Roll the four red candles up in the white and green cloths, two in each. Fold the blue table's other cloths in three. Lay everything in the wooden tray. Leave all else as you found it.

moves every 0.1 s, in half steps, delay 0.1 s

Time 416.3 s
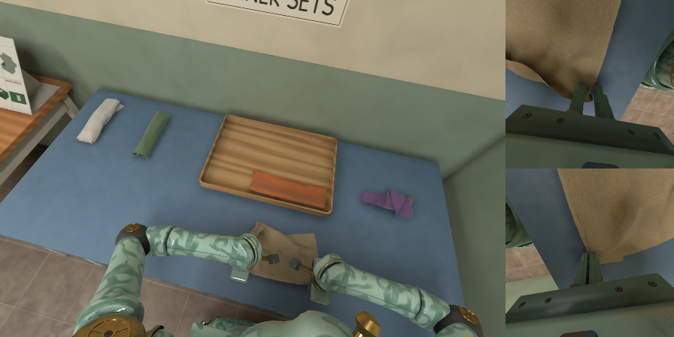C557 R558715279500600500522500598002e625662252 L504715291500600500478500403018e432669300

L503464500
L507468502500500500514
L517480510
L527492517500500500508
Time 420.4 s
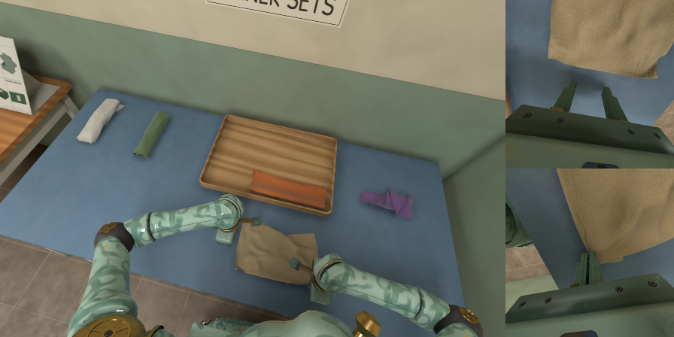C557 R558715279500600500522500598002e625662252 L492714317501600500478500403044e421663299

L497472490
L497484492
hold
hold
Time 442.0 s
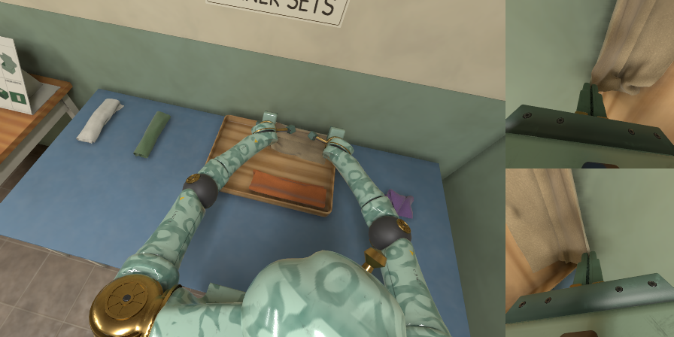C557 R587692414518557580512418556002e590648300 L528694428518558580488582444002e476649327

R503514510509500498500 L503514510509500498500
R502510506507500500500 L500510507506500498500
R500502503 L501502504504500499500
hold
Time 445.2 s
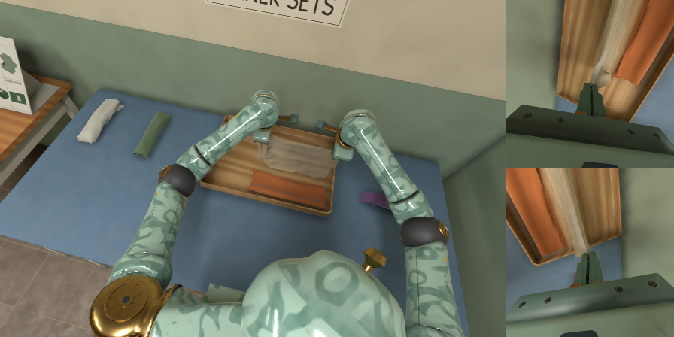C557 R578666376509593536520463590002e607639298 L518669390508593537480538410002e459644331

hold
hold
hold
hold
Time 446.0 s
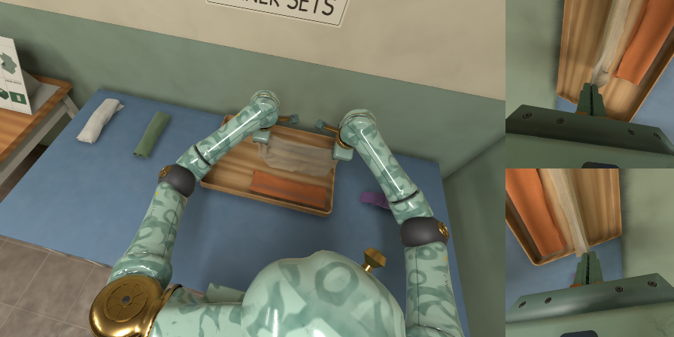C557 R577666376509593537521462590002e607639298 L518669390508593537480538410002e459644331

R500504500 L501504502
R501510504 L501510504
R502518509503500500500 L502516509503502500500
R502520513504500499500 L502518513504502499500
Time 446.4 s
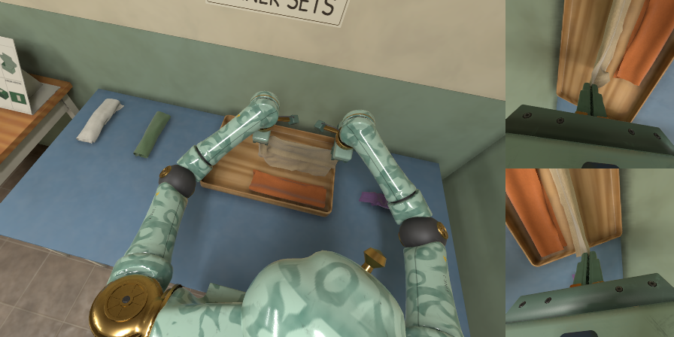C557 R578669378508592537520462590002e606640298 L518671391508592537479538410002e460645330

R506516518506500498500 L504516519506500498500
R507510522509500498500 L507510522509500498500
R506508525509500498500 L509506526509500498500
R507506527509500498500 L509506528510500497500
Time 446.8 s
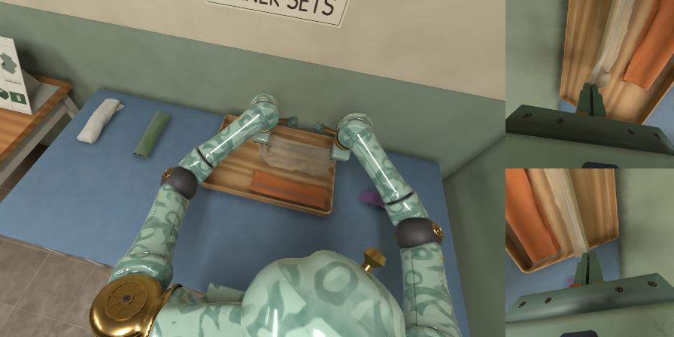C557 R579671382509591541520458588002e605642298 L520674395509591541479542412002e461646330

R507506530510500497500 L507504530510500497500
R507504530510500497500 L509504528510500497500
R507504527510500497500 L509504528510500497500
R509504526510500497500 L507504527510500497500
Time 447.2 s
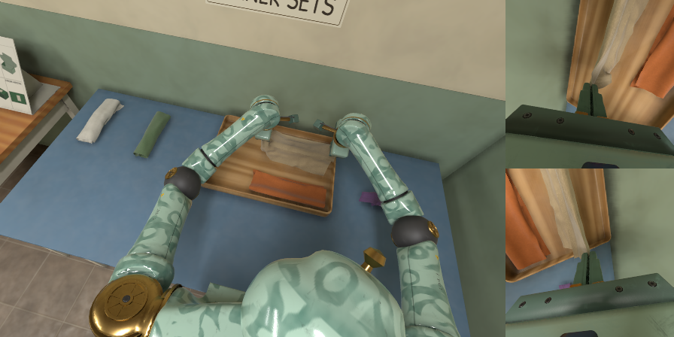C557 R581673389511587548519451585002e603642299 L522676403511587548480549415002e463646330

R507506527510500497500 L507504527510500497500
R507506527510500497500 L507504527510500497500
R507504527513500498500 L507504527512500499500
R507504527512500499500 L507502527512500499500
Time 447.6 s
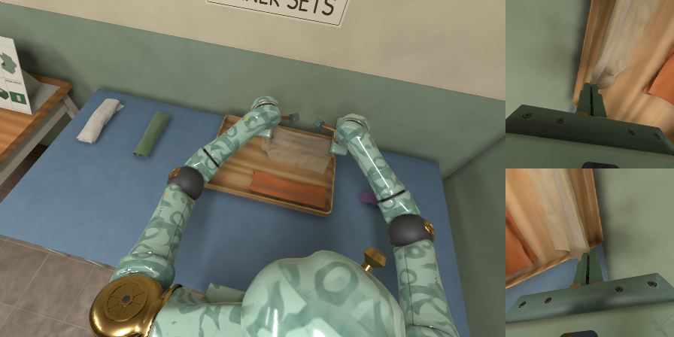C557 R582674395513583555518444581002e601642299 L523677409512583554481556419002e465646330

R505502521509500498500 L507500522510500497500
R503500515506500498500 L503500515
R500500507 L500500507503500498500
L501498502502500499500
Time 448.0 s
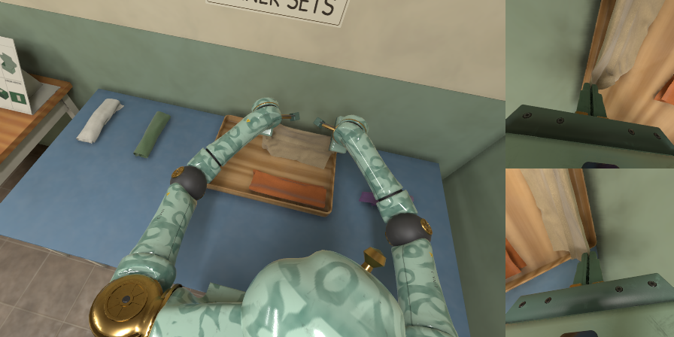C557 R583675399513580558518440578002e600642300 L524677413514580558482560422002e467645330

hold
hold
hold
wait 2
R502500503504500499500 L501502504503500500500
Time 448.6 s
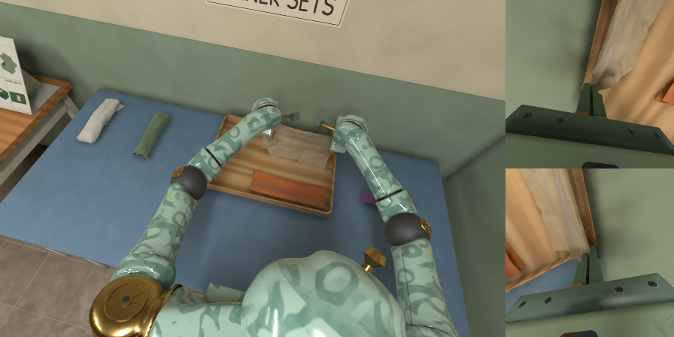C557 R583675399513580558518440578002e600642300 L524677413514580558482560422002e467645330

R503504510506500498500 L501504512506500498500
R505510516509500498500 L503506518510500497500
R504510522513500498500 L504510522513500498500
R507512522515498497500 L505512524513500498500
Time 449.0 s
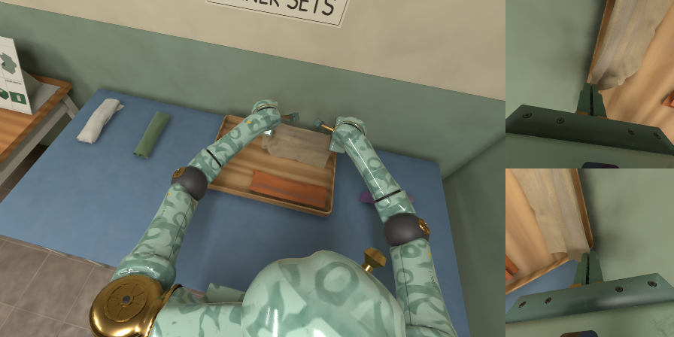C557 R584677403515576563517435574002e599643300 L525679416515576563483565426002e468646330

R505512521515498497500 L504512522513500498500
R504514519513500498500 L504514519512500496500
R503516518510500497500 L503516518512500496500
R505516516510500497500 L505516516512500496500
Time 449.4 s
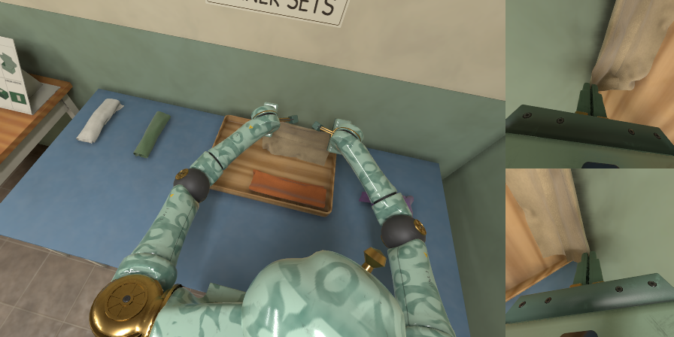C557 R586680407516570570515428568002e598645300 L526683421516570570484572432002e469647329

R505516516510500497500 L503516518510500497500
R503518515510500497500 L503516518510498497500
R503520515510500497500 L503518518510498497500
R503520515510500497500 L503520515510500497500
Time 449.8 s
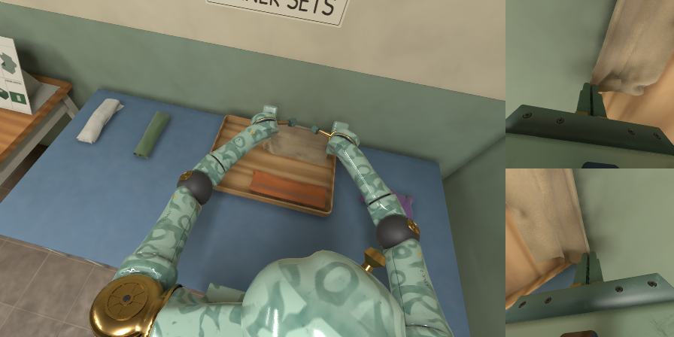C557 R586685411517564575514423562002e595647300 L527687425517564575486577438002e471648328

R502520513510500497500 L502520513510500500500
R502520513510500497500 L502520513509500498500
R504522512509500498500 L504522512510500497500
R502524509509500498500 L503522510510500497500
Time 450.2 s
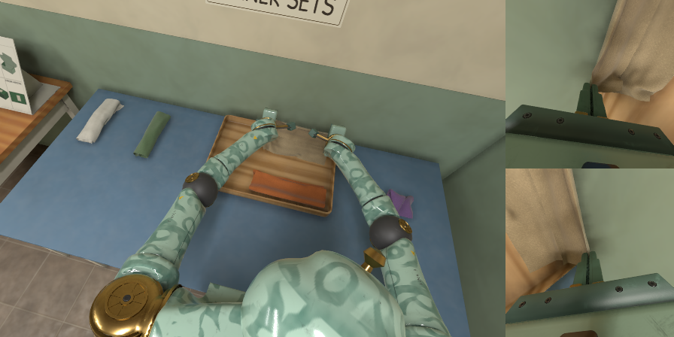C557 R587689414518558579513419557002e591648300 L528692428518558579487581443002e475649327

R502522509510500497500 L502522509510500497500
R500518507509500498500 L502518506509500498500
R501512504507500500500 L501514504
R500506500 L501506502503500500500
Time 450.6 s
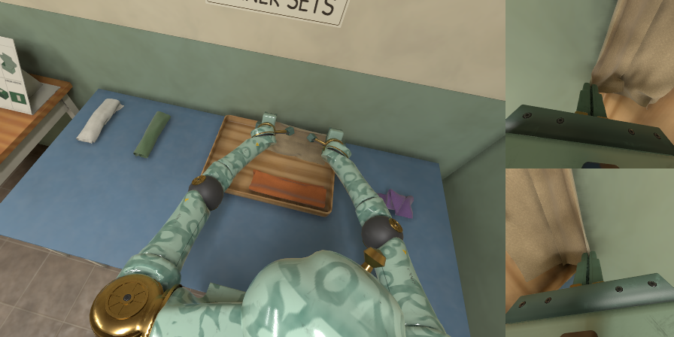C557 R588694416518553583512415552002e587650300 L528696430519554582488584448002e479650326

hold
hold
hold
hold
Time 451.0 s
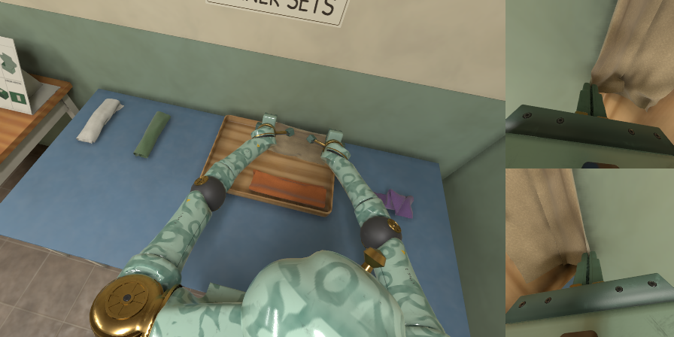C557 R587694416518552583512415551002e587650300 L528696430519553583488585448002e479650326

hold
hold
hold
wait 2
R499500496497500500500 L498500494499500498500
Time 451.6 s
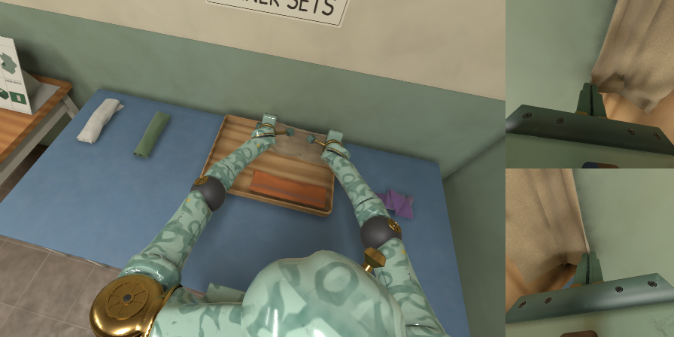C557 R587694416518553583512415551002e587650300 L528696430519553583488585448002e479650326

R498502491496500501500 L497504490497500500500
R497506485494502502500 L497508485494498502500
R497510480491502502500 L496508481491498502500
R497512480491500502500 L495510479491500502500
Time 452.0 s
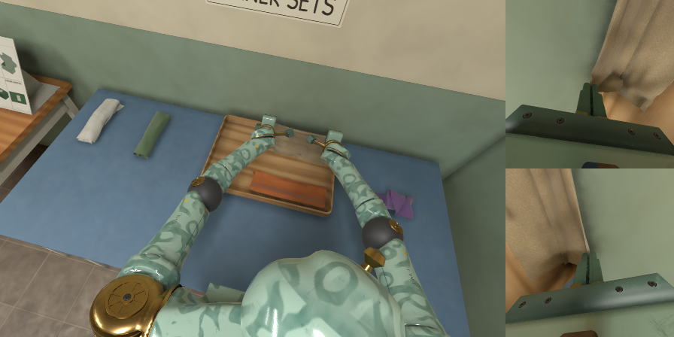C557 R587695414519556581513417554002e590651299 L528698427518556581488583446002e476652326

R496510481491500502500 L496512481491500502500
R496512481491500502500 L497514482491500502500
R497514482491500502500 L497516482491500502500
R495516484491500502500 L495516484491500502500
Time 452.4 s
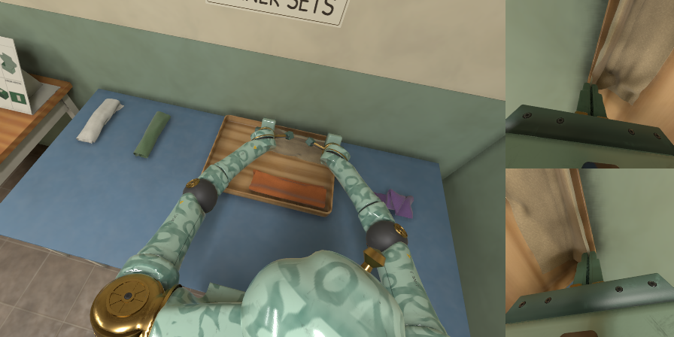C557 R586698410518561577514421560002e592653298 L527701423517561577487579440002e473654325

R495516484491500502500 L497516485494500502500
R497516482491500502500 L497516485494500502500
R498516484494500502500 L498516484491500502500
R498516484494500502500 L497516482491500502500
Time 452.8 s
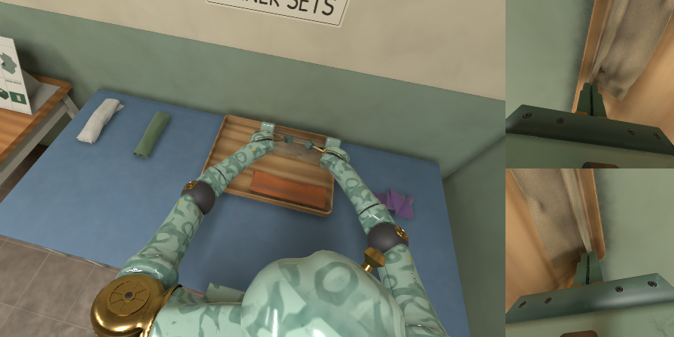C557 R585702407517566573514425565002e593654297 L526705420516566574486575436002e472656325

R498518484491500502500 L497518482493500500500
R495516484491500502500 L495518484494500502500
R495516484494500502500 L497516485494500502500
R497516482494500502500 L497516485494500502500
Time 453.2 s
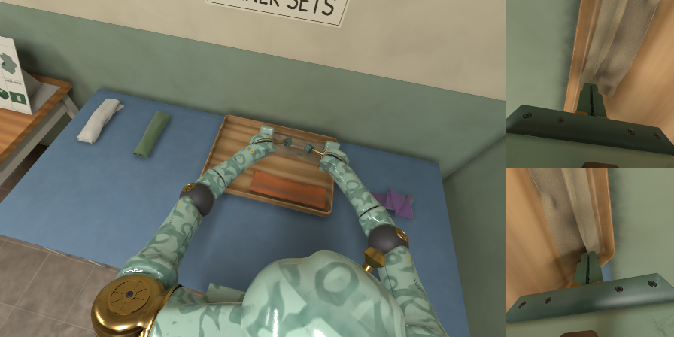C557 R585706403516570569515429569002e594656296 L525709417516570570485572432002e471658324

R498516484494500502500 L497516485493500500500
R497514485494500502500 L495516484493500500500
R495516484493500500500 L495516484494500502500
R495516484493500500500 L497516485494500502500
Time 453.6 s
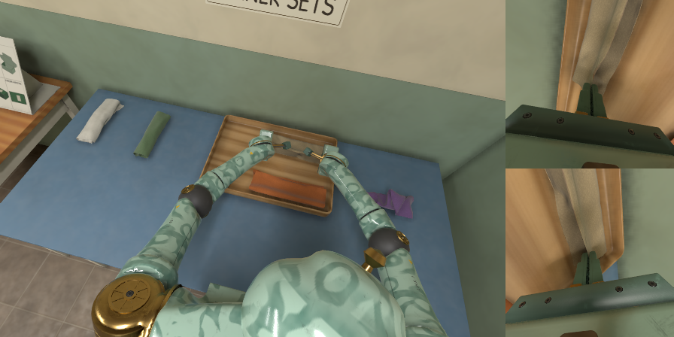C557 R584710400515574566516432572002e595658295 L525712414515573566485568428002e469660323

R497516485494500502500 L497514485494500502500
R499512488496500501500 L498512487494500502500
R498508491 L500508490496500501500
R498504494498500501500 L501504494
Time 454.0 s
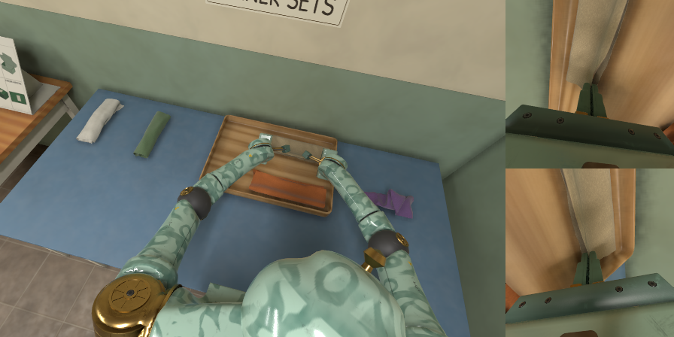C557 R583713397515576563516435574002e595659294 L524715411514576563484565426002e469661323

hold
hold
hold
R500496497500500500510 L499498498500500500510
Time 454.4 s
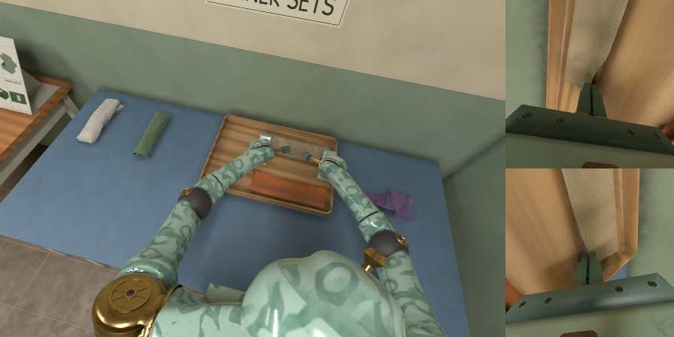C557 R583713397514577563517436575002e595659294 L524716411514576563484564425002e469661323

R500496497500500500508 L499496498500500500508
R500498497 L499496498
R499498498500502500505 L499496498500502500505
R499496498 L499496498
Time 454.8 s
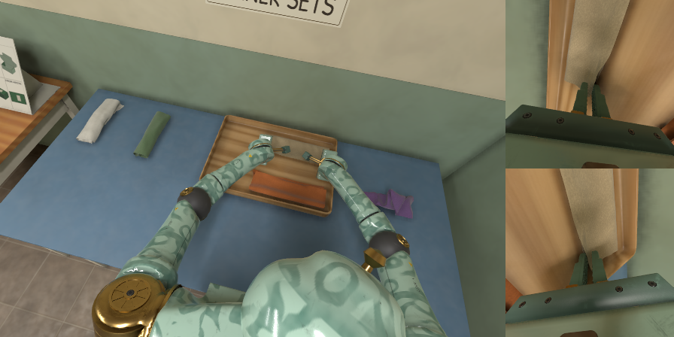C557 R583713397514577563517436575010e595659294 L524715410514577563483564425010e469661323

R499496498 L499496498
L499496498
hold
hold
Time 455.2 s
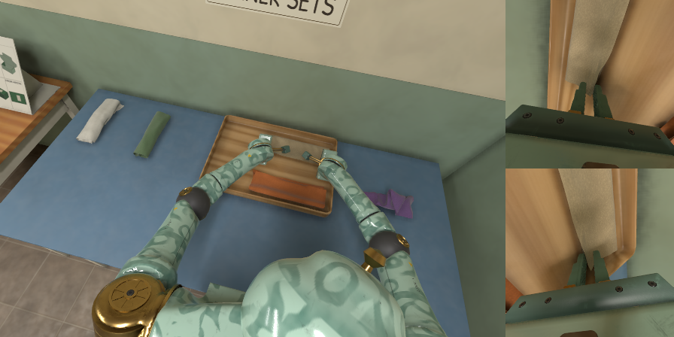C557 R583713397515577562518436575015e595659294 L524715410515577563483564425015e468661323

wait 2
R498492491 L498494491
R497484482500498500503 L497486482500500500503
R497476475 L494478475e467506499
R494472472500500500503 L494472468498500501503
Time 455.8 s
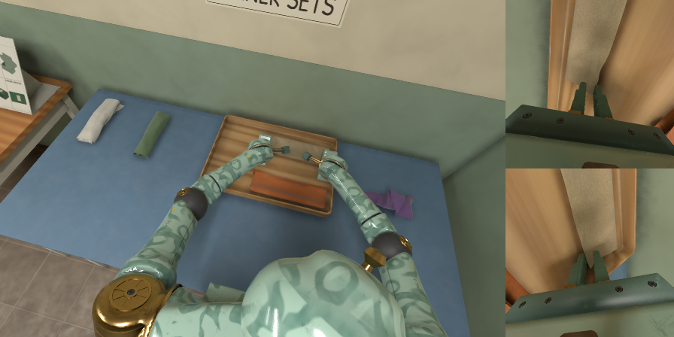C557 R583711394514577562517436575018e600660292 L523713408515576563483564425018e464662323

R492470469497500500500e533498488 L492470466496500501500
R492470466494500502503e528494491 L492470466491500502500
R494466468490500503500 L494468468490500503500
R495466469490500503500 L494466468490500503505
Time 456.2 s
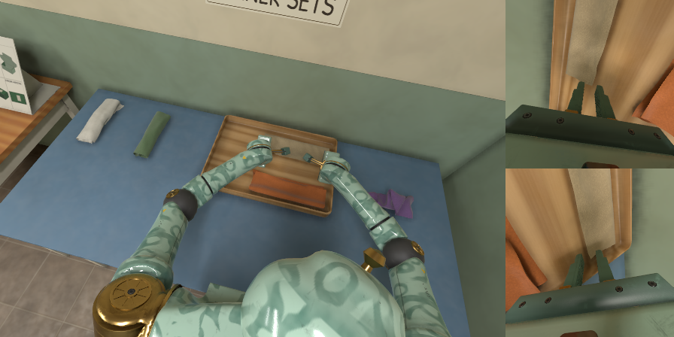C557 R581705388514578561517438576023e605660290 L522708402514578560483562423021e459663322

R493466470490500503500 L494466468490500503500
R494464472490500503505 L493466470490500503503
R494462472490500503500 L494464472490500503500
R494462475490500503500 L494462472490500503500
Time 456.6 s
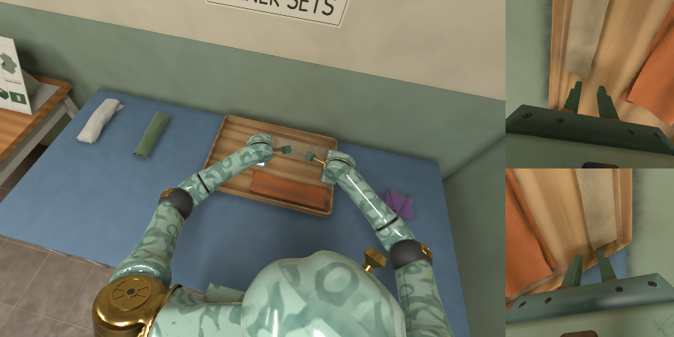C557 R580698382512583555518444581028e608658289 L520700395512583554482556419029e456662323

R495468479491500502500 L496468478491500502500
R497476485493500500500 L497478485494500502500
L497488492
R500496497
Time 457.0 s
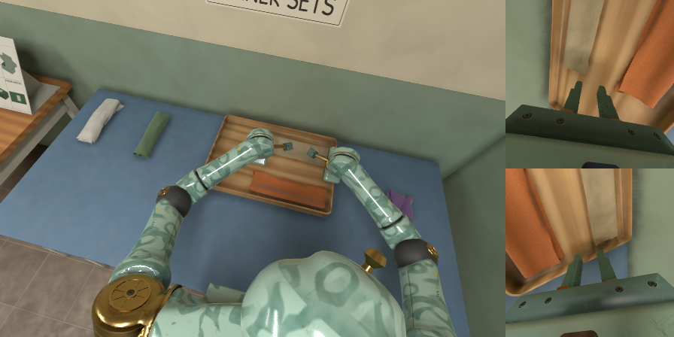C557 R579691377511586549519449584028e610656289 L519694391511586549481550416029e455660324

hold
hold
B500499500
B499493500
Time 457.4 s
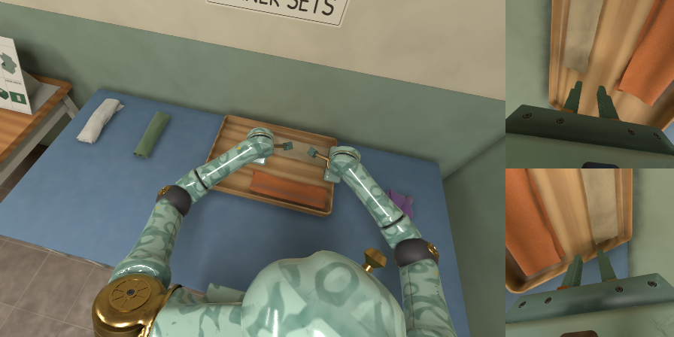C557 R579691377511586549519450584028e610656289 L519693391511586549481550416029e455660324

B498482500
R503498498 B497469501
B497458501
B496451501
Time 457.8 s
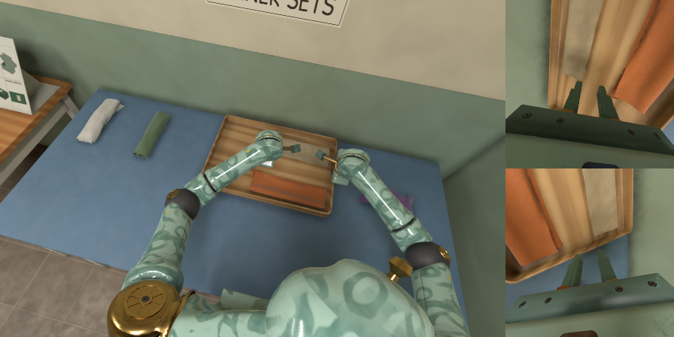C557 R590691373511586549518450584028e621656286 L530693387511586549481550416029e467660320

B496448501
B496449502
B496454501
B497463501
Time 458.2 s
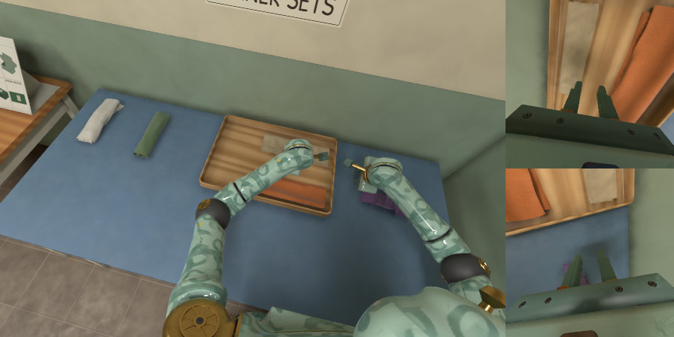C557 R610691367511586549518450584028e641656280 L551693380510586549481550416029e487660313

B498474500
B499487500
hold
hold
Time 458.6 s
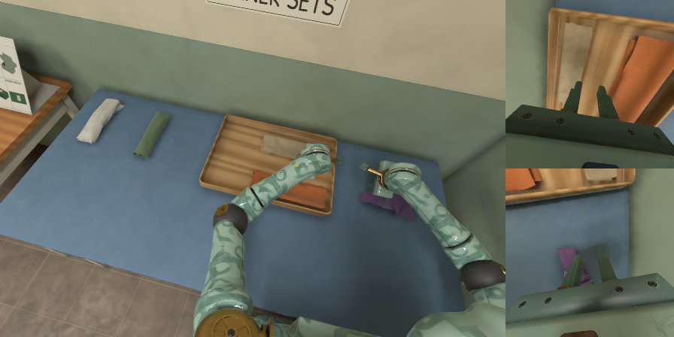C557 R617691365511586549518450584028e648656278 L557693378510586549481550416029e494660311

hold
hold
hold
hold
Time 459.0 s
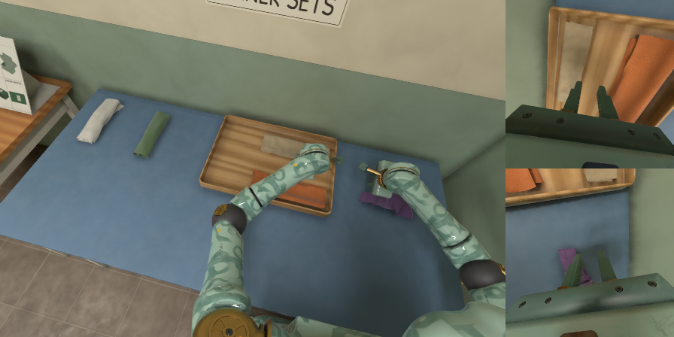C557 R617691365511586549518450584028e648656278 L557693378511586549481550416029e493660311

R502500496500506503500
R505502494500514507500
R509504488501522512500
R509504486503528515503
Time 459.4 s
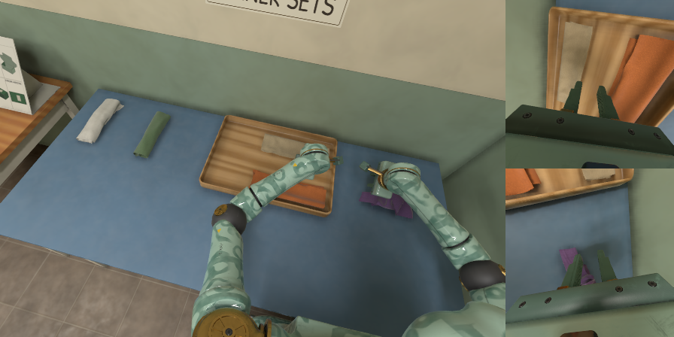C557 R618692364511587548528451582028e649657277 L557693378511586549481550416029e493660311

R509504486503532515500
R511504485502532516500
R511506485502530516500
R511506485502530516500
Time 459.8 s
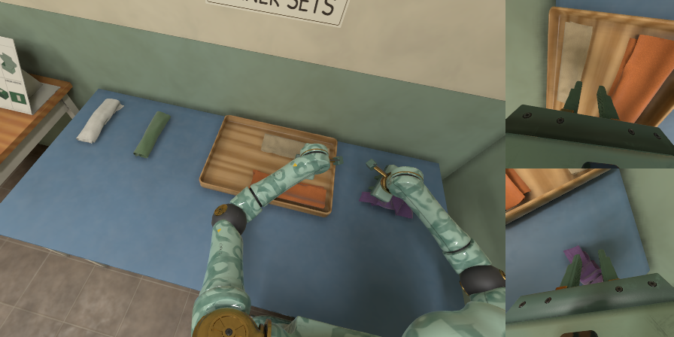C557 R620693360512587547552454572031e650660274 L557693378511586549481550416029e493660311

R512506486502532516500
R511506485502532516500
R511506485502532516500
R511504485502530516500
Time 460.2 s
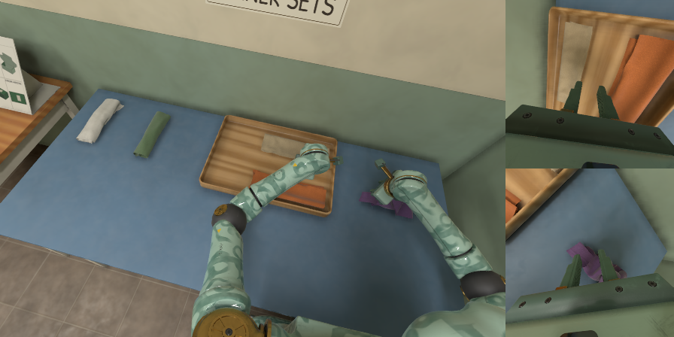C557 R622694357512588546573461556031e651662272 L557693378511586549481550416029e493660311

R509504486502530516500
R512506486502532516500
R512506486501532514500
R509506486501530514500
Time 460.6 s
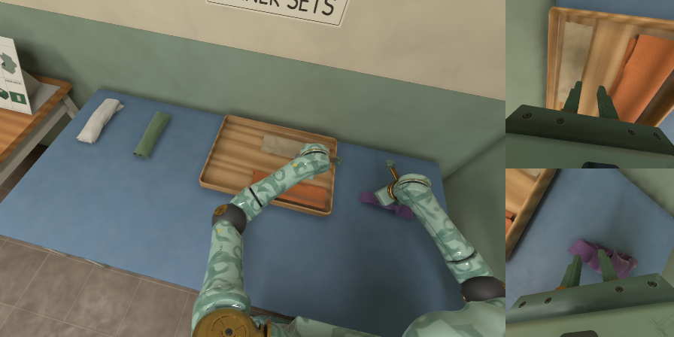C557 R625696355512589544588470537031e652665269 L557693378511586549481550416029e493660311

R509504486502530516500
R511506485502530516500
R511506485502532516500
R509506486502532516500
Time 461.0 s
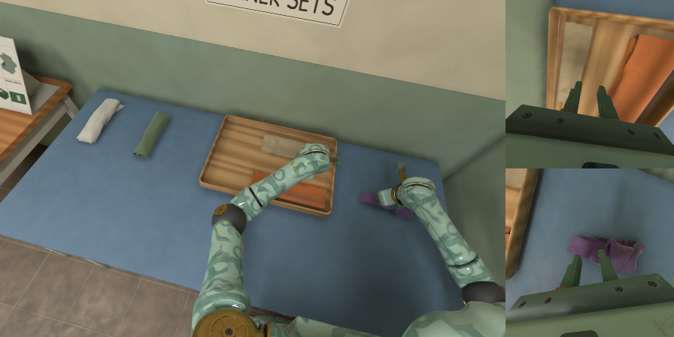C557 R627697352511590543596480518031e653666267 L557693378511586549481550416029e493660311

R509504486503532515500
R511506485503530515500
R511506485502530516500
R512504486502530516500
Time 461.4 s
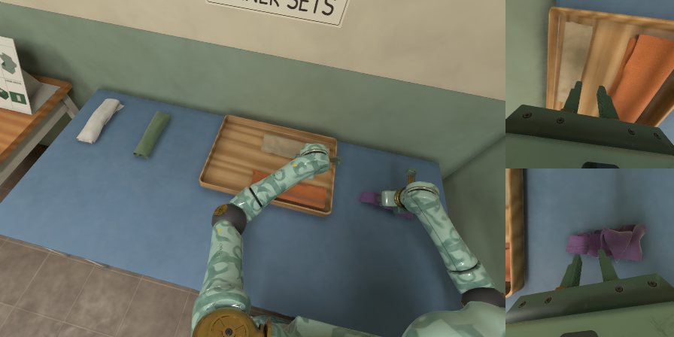C557 R629698349510590542599493492031e654670263 L557693378511586549481550416029e493660311

R509504488501524512500
R504502492500518507500
R501502494501510504500
R500500497
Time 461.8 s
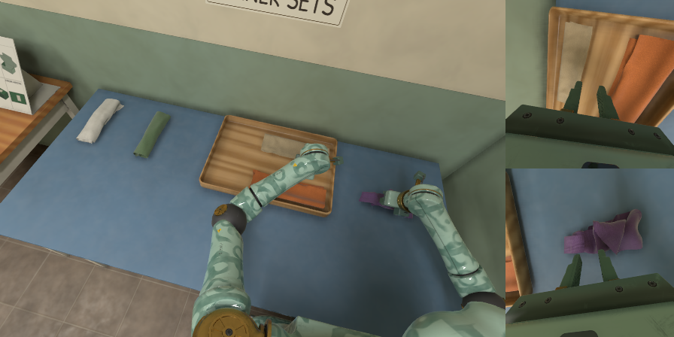C557 R630699347510590541598500478031e654671262 L557693378511586549481550416029e493660311

hold
hold
R500498500497506502500
R498498501495514504503
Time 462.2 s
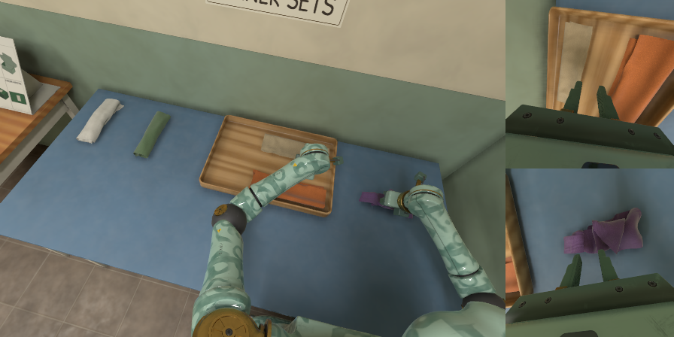C557 R631699347510591541597500476031e654671262 L557693378511586549481550416029e493660311

R497498502494524505500e487492519
R498500501491532504500
R498500501489534505500
R497500500489534505500
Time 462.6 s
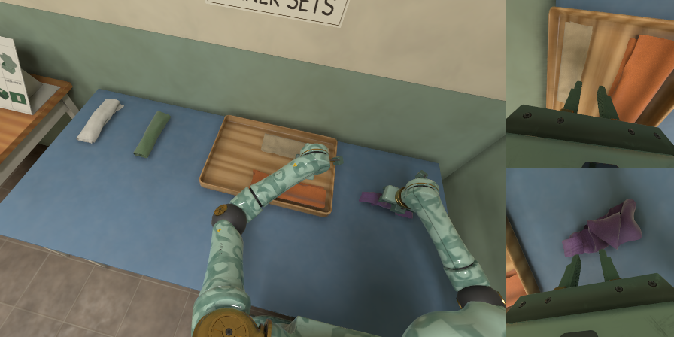C557 R630699347514594532590502456034e650669266 L557693378511586549481550416029e493660311

R498500501492534506500
R498500501492534506500
R498500501489534505500
R498498501489534505500
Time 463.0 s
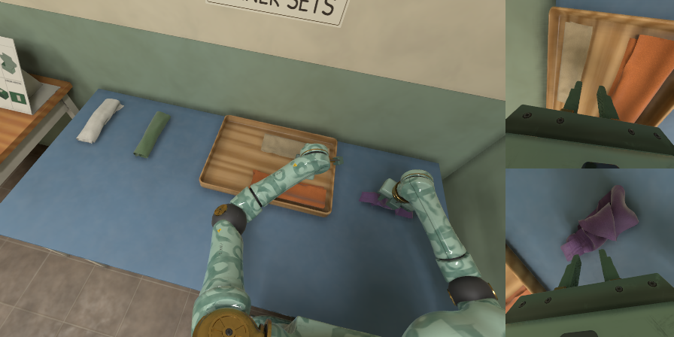C557 R630700348516596521575502434034e645668271 L557693378511586549481550416029e493660311

R498498501490534507500
R497500500490532507500
R498500501492532506500
R498500501495534506500
